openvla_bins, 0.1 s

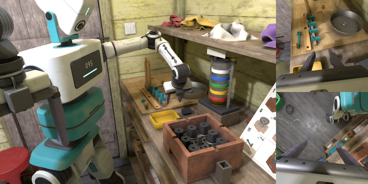R -212 133 403, 7 91 40, 61 -36 71, 128. L 192 46 1079, 2 52 85, 98 -19 9, 58. Base. Camera 1403, -7 -92 -40

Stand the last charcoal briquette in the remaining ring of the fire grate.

128 128 128 128 128 128 255 131 128 127 130 142 134 116 128 128 128
